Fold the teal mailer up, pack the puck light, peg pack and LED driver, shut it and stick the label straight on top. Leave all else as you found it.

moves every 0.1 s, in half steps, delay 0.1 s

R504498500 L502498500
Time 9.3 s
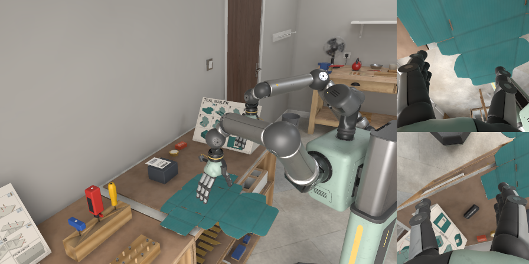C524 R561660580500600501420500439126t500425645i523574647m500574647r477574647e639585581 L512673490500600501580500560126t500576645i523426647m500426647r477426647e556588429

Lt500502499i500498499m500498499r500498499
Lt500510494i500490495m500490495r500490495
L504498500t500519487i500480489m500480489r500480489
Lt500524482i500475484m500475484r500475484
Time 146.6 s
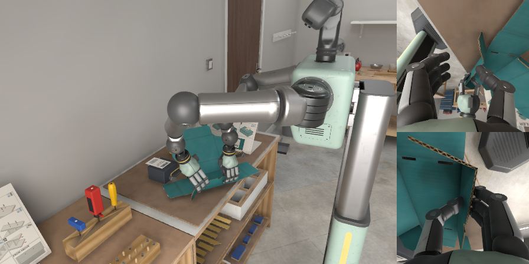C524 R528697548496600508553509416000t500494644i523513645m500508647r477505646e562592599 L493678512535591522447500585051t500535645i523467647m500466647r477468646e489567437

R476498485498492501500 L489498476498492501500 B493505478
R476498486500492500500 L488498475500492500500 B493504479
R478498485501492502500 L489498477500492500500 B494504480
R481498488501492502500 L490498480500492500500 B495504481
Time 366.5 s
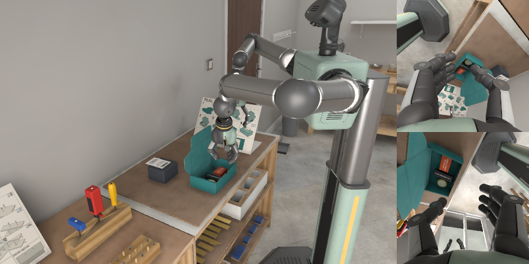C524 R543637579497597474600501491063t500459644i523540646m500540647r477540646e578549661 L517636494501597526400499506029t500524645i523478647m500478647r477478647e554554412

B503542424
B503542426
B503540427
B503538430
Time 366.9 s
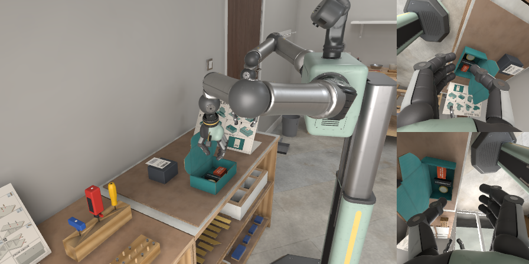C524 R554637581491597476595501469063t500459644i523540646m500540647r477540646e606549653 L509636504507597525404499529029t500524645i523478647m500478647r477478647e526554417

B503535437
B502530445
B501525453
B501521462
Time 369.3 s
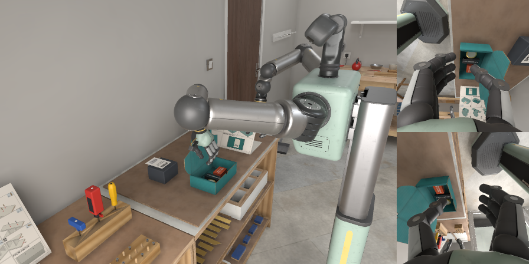C524 R567651580485597480582501443063t500459644i523540646m500540647r477540646e637562635 L502651519514597522416500555029t500524645i523478647m500478647r477478647e494567430

hold
L502498499
hold
hold
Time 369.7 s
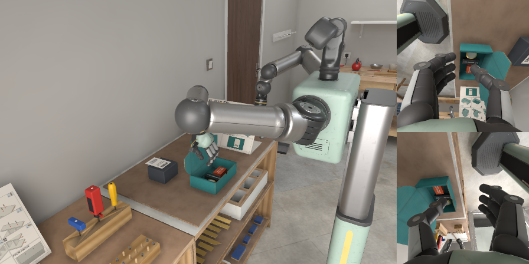C524 R567652580485597480582501443063t500459644i523540646m500540647r477540646e638565635 L502651519514597522416499555029t500524645i523478647m500478647r477478647e494570430

R460496523t500502500i500498500m500498500r500498500 L465490534
R419490547t500506500i500494500m500494500r500494500e448486493 L425480569500498500500
R403488560t500509500i500491500m500491500r500491500e438482488 L409480584500496500500
R405488559t500512500i500489500m500489500r500489500e436486486 L415486583
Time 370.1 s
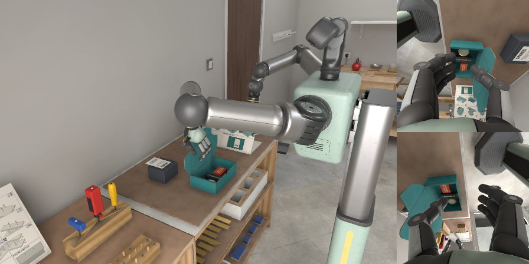C524 R556650587485597480582501443058t500461644i523537646m500537647r477537646e632563634 L492649529514597522416500554029t500524645i523478647m500478647r477478647e493568438

R407486555500500500500t500512500i500488500m500488500r500488500e433490484 L442504573498498501500
R410486553t500508500i500494500m500493500r500494500e430490480 L471524559498496501500
R410486553t500506499i500497500m500496499r500497500e424492475 L491522534
R410490548501498502500t500500501m500499500e420496471 L499508510
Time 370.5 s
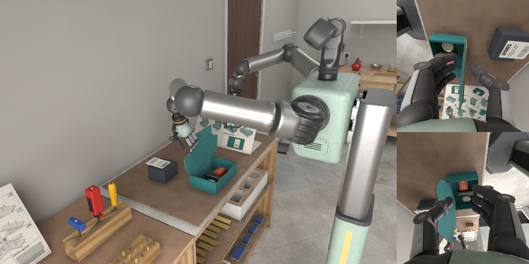C524 R535648600486597479582500443035t500472645i523526646m500525647r477526646e618560631 L480651544514597521415501552029t500524645i523478647m500478647r477478647e492568457

R422512526t500502500i500496500m500497500r500496500e423508473 L501500497
R441534504t500505500i500498500m500498500r500497500
R470528498t500516495i500492498m500492498r500492498
R492510498t500502500i500499500m500499500r500499500
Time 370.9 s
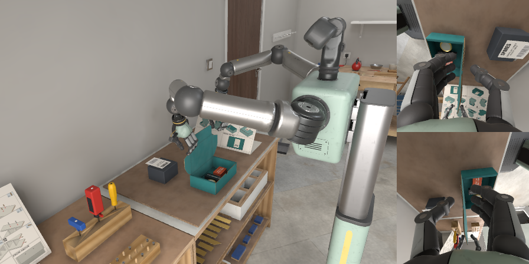C524 R519651605486597479583500444030t500475645i523523646m500523646r477523646e603561625 L480652545513597521415500552029t500524645i523478647m500478647r477478647e492568459

Rt500505499i500497500m500496500r500497500
Rt500495502i500502501m500502501r500502501
hold
hold
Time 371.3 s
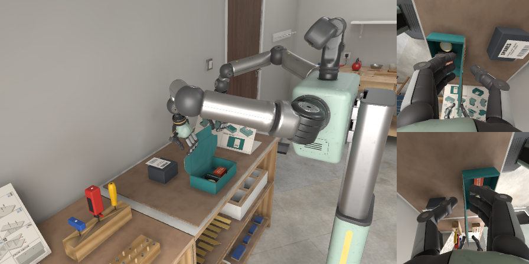C524 R519652605485597479583501444023t500480644i523521646m500520646r477521646e602562625 L480652545513597521415500552029t500524645i523478647m500478647r477478647e492568459

R502498499 L499500498
L497500499
hold
hold
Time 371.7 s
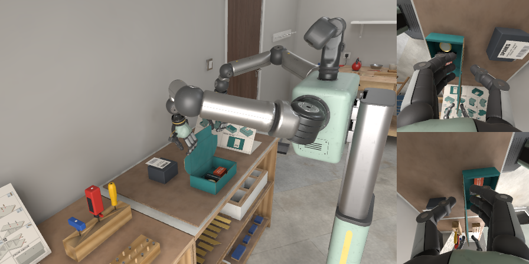C524 R518652605485597479583501444026t500477645i523522646m500522646r477522646e602562625 L479652545513597521414500552029t500524645i523478647m500478647r477478647e492568459

R502510496 L502510496
R500522493 L500522493
R500528493 L497528492500502500500
R500526493 L496528493
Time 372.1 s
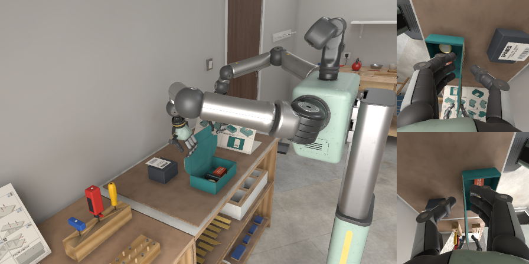C524 R518655605485597479583501444026t500477645i523522646m500522646r477522646e601564625 L479655544514597521415501552029t500524645i523478647m500478647r477478647e492570459

R500524493 L498526494503502501500
R501524494 L500524493
R502522496 L500522493
R502518496 L501518497
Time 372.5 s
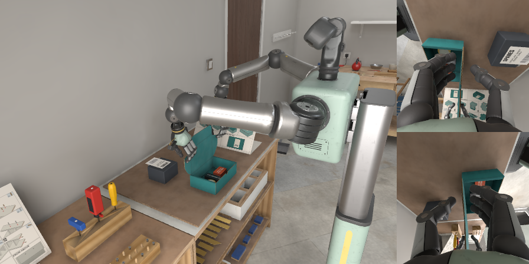C524 R518661604485597479583500444026t500477645i523522646m500522646r477522646e600567625 L478661543514597522415500553029t500524645i523478647m500478647r477478647e491573458

L502510499
R502502499
hold
hold
hold
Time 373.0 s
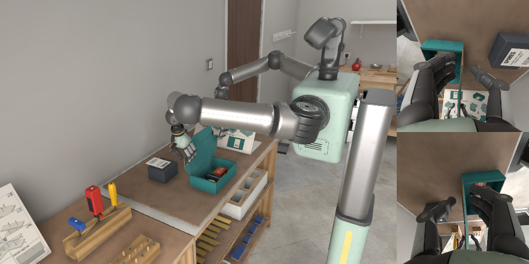C524 R518663604485597479583501444026t500477645i523522646m500522646r477522646e600568625 L478663543514597522415500553029t500524645i523478647m500478647r477478647e491575458

hold
hold
L503498498
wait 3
R503502498t500503500i500497500m500497500r500497500 L502502499t500496500i500504500m500505500r500504500
R503506498t500504500i500496500m500495500r500496500 L502504499t500495500i500505500m500506500r500505500
R502504499i500496500r500496500 Lt500495500i500505500m500506500r500505500
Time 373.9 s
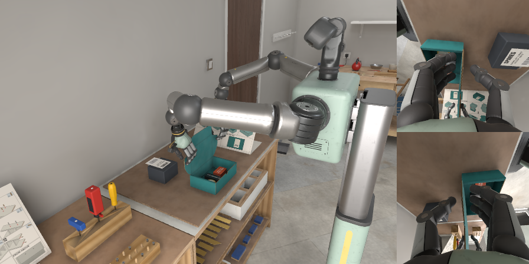C524 R518663604485597479583501444025t500478645i523521646m500521646r477521646e600568625 L478664543514597522415500553025t500523645i523479647m500480647r477480647e491575458

Rt500504500i500496500m500495500r500496500 L502500499t500495500i500505500m500506500r500505500
Rt500504500i500496500m500495500r500496500 L503500498t500495500i500505500m500506500r500505500
Rt500504500i500496500m500495500r500496500 Lt500495500i500505500m500506500r500505500
Rt500504500i500496500m500495500r500496500 Lt500495500i500505500m500506500r500505500
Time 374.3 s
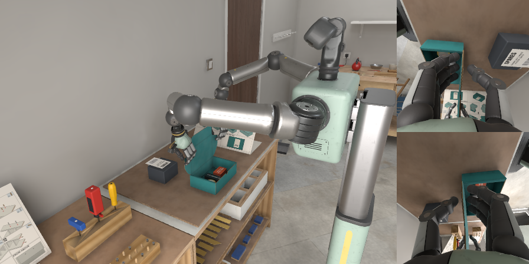C524 R518664604485597479583501444014t500482645i523516646m500515646r477516646e599569625 L479664543514597522415500553013t500517645i523485647m500487647r477485647e491575458

Rt500504500i500496500m500495500r500496500 Lt500495500i500506500m500506500r500505500
Rt500504500i500496500m500495500r500496500 Lt500495500i500506500m500506500r500505500
R503498498502504499500t500504500i500496500m500495500r500495500 L504498500498496501500t500495500i500506500m500505499r500505500
R509498492504526495500t500504500i500496500m500495500r500495500 L512498497494474502500t500495500i500505500m500504499r500506500
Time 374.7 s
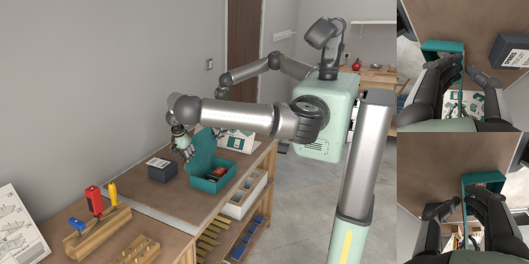C524 R518664604485597479583501444005t500487645i523512646m500509647r477512646e599569625 L479664543513597522415500553002t500512645i523492647m500493647r477491647e491575457

R514498484507550493500t500504500i500496500m500495500r500495500 L520498494490450504500t500498499i500501499r500501499e500500500
R518498479508562490500t500499500i500496500m500497500r500495500 L526498493489436505500t500493496i500502498m500505498r500503498e500500504
R517498478508566490500i500495500m500500499r500500499 L526498496488432503500t500488494i500504497m500507497r500506496e501504516
R513500475507570488500t500504499i500499500m500499499r500498499e473500484 L526498500487430501500t500486493i500505498r500508496e503490531
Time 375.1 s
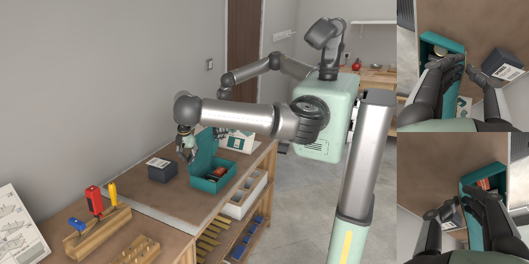C524 R521664601485598490556500417001t500486646i523508646m500505647r477508647e600569626 L482664541504598518402500517000t500512645i523495646m500494647r477491647e491575457

R509500473506572487500t500511496i500498499m500496499r500497499e465500479 L527498504486428500500r500509496e509478547
R506500472502570489500t500517494i500497498m500494498r500494498e462504477 L526498507488430500500r500508497e512472552
R505502471502570489500t500517493i500496498m500494498r500492497e462506477 L528498506490428499500m500507497r500507498e515470552
R504502469501570490500t500515493m500493497r500492497e460494471 L528498506491428496500e515476550
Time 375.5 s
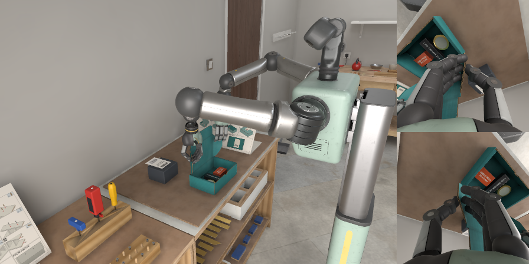C524 R522664596491600500506500400000t500488645i523504645m500504646r477509647e595569622 L488664542497600509406500465000t500510645i523499644m500494647r477493646e492571464

R503502467499572491500t500513494e462492470 L527500509491428496500e516478547
R502504470498572494500m500491496e469490474 L525502510495428496500e510494538
R502506470497570499500e480498484 L527504509502428499500e503512519
R515514467502564515500 L536514501514436510500e492522488
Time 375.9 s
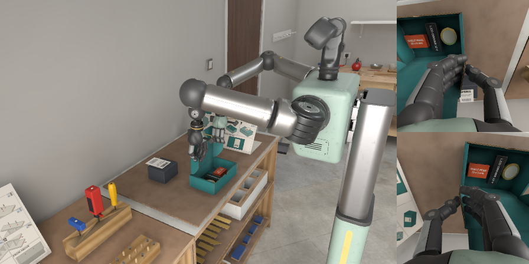C524 R522664590496600502454500411000t500489645i523503645m500505646r477507646e588567617 L493665545497600503438500422000t500510645i523500644m500494647r477492646e495566473

R524522463508552528500 L542520492523446521500e489522476
R520516475507530522500 L530514491517468515500
hold
L502504499
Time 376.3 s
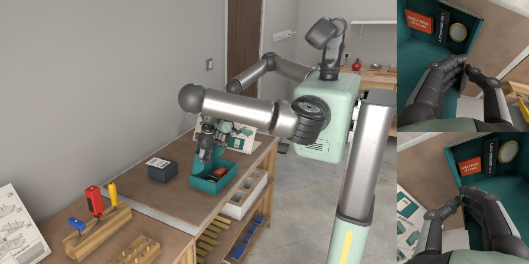C524 R525667584482598510430494429000t500490644i523503645m500505646r477507646e590569619 L500667544484598512466506406000t500510644i523500644m500494647r477492646e494570470

hold
hold
R518518491510498515500 L516518488512504516500
R533534481522492534500t500511495m500489495r500494498 L529534479524510534500
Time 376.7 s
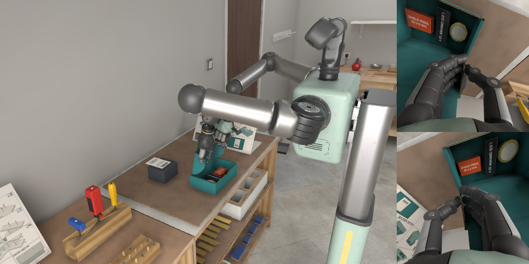C524 R525667584480597511430494429000t500490644i523503645m500505646r477507646e590569619 L500667544482598514465507407000t500509644i523500644m500494647r477492646e494570470

R536540479524488542500 L533542474529514538500
R532544480522486543500 L531546478531516537500
R529546482522484545500 L527548483534518538500t500489495m500509496e491562482
R524544485520484542500 L522546486533518533500e490562466
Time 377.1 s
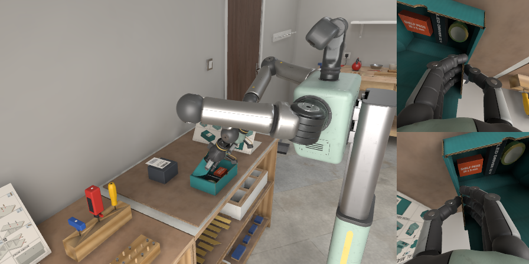C524 R532676579445580525443487419000t500490644i523503645m500505646r477505646e591579622 L507677540457580541450516415000t500509644i523500644m500493647r477494646e491580465

R516526492512490526500i500497498r500498499 L514528489520510520500r500503499e495544470
hold
hold
hold
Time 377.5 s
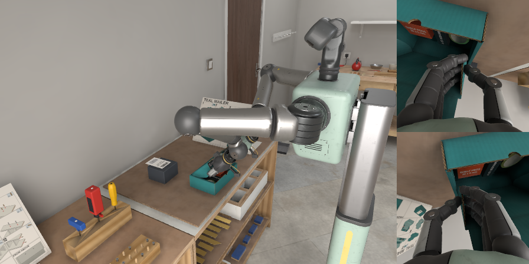C524 R534680578436572527448485416000t500490644i523503644m500505646r477506646e592585623 L508680538452572550445519419000t500509644i523500644m500493647r477494646e491586461

hold
R501500497
hold
Lt500494498m500506498r500502499
Lt500499500m500501500r500501500
Lt500501500i500499500m500499500r500499500
hold
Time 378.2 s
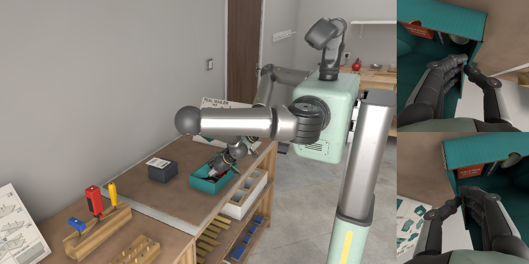C524 R534680578436572527448485416000t500490644i523503644m500505647r477506646e592585623 L508681538452572550445519419000t500509644i523500644m500493647r477494646e491586461

Lt500501499i500498500m500499499r500498500
Rt500510496i500498499m500488494 Li500498500m500499500
Lt500504499i500495500m500495500r500495500
Lt500510500i500487502m500490500r500491500
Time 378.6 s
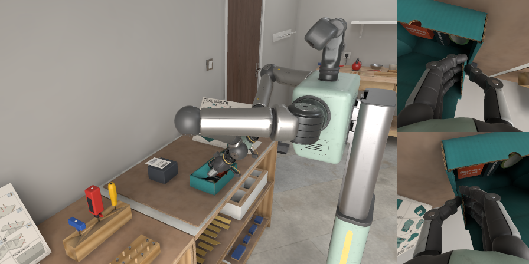C524 R534680578436572527448485416000t500490644i523503644m500505646r477506646e592585623 L508681538452572550445519419002t500511644i523498644m500492647r477493646e491586461

Lt500515500i500483502m500488499r500488500
L502498499t500519500i500482502m500487500r500487501
Lt500520500i500484501m500488500r500487501
Lt500512500m500491500
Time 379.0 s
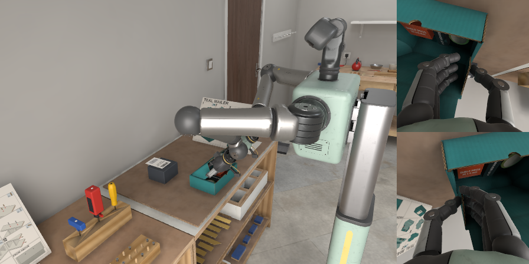C524 R534680578436572527448485416000t500490644i523503644m500505646r477506646e592585623 L508681538452572550445519419026t500524644i523483646m500481646r477482646e491586461

Lt500502501r500494500
Lt500496501
hold
L505494497t500496500
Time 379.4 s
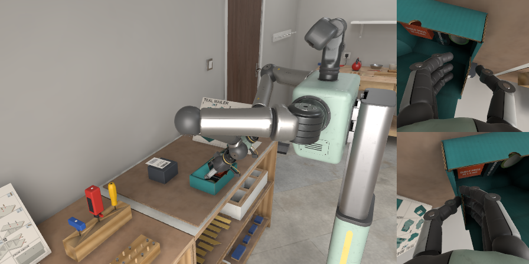C524 R534680578436572527448485416000t500490644i523503644m500505646r477506646e592585623 L508681538452572550445519419044t500533645i523473646m500472647r477473647e491586461

L511486491
L518474484
L516466469497506502500
L505462449489518502500
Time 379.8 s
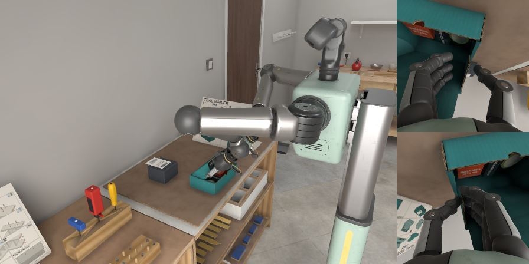C524 R534680578436572527448485416000t500490644i523503644m500505646r477506646e592585623 L510678536452572550445519419041t500530645i523472646m500472647r477472647e491585461

L492464439481530500500
Rm500487494r500498500 L478468440477540498500
L471472447477546498500
L466468462474554500500e532486382
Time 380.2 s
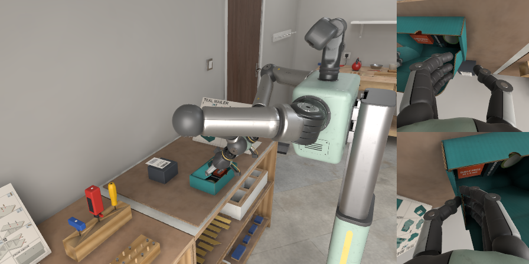C524 R534680578436572527448485416000t500490644i523503644m500505646r477506646e592585623 L508671525462578549429509430040t500530645i523472646m500472647r477472647e492577437

L463456486467566500500e522468445
L462446510460572500500e505446511
L462440526457576499500e494434561
L468444542458574501500e490430599
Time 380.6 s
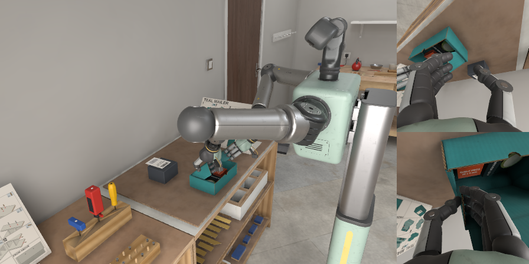C524 R534680578436572527448485416000t500490644i523503644m500505646r477506647e592585623 L501662520484589542405497470040t500530645i523472646m500472647r477472647e496570422

L479456561462566500500e493432630
L492470581467560500500
L502482600469554501500
L511492614472550501500
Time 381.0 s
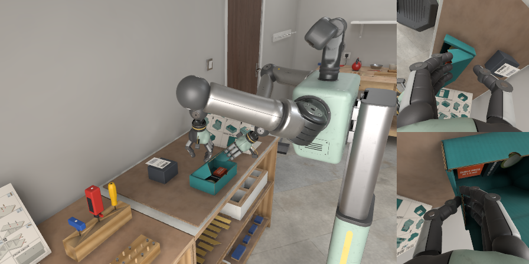C524 R534680578436572527448485416000t500490644i523503644m500505646r477506647e592585623 L496652533500598519403496523040t500530645i523472646m500472647r477472647e495556448

Rm500486493 L515496616472548501500
L514496593479538501500
L510496548491520501500
hold
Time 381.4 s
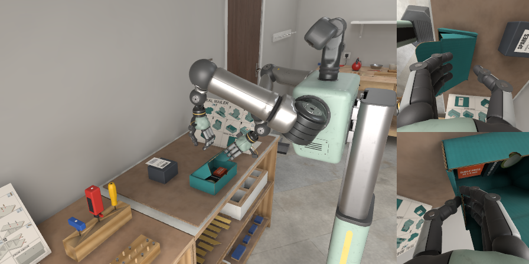C524 R534680579436572526448485416000t500490644i523503644m500505646r477506647e592585623 L499652556504600499417504555040t500530645i523472646m500472647r477472647e505553486

hold
hold
hold
hold
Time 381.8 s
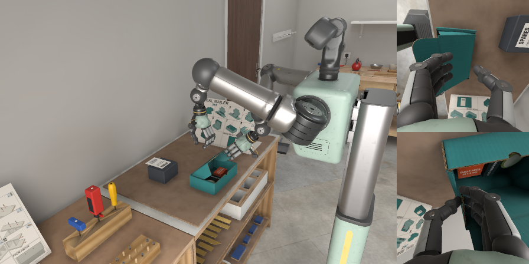C524 R534680578436572527448485416000t500490644i523503644m500505646r477506647e592585623 L499651557503600498418504557040t500530645i523472646m500472647r477472647e506553488

hold
hold
hold
Rt500505498i500499499m500493496r500499499 L517518508
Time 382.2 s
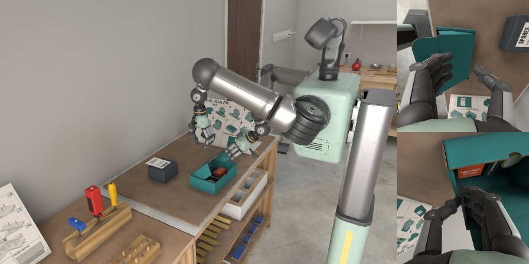C524 R534680579436572527448485416000t500490644i523503644m500505646r477506647e592585623 L499651557503600498418504557040t500530645i523472646m500472647r477472647e506553488

Rt500501500i500499500m500499500r500501500 L533534519
Rt500499500i500501500m500501500 L538540523
Ri500501500r500501500 L533538522e510522534
R502496496t500499500i500502500m500501500r500501500 L522536512
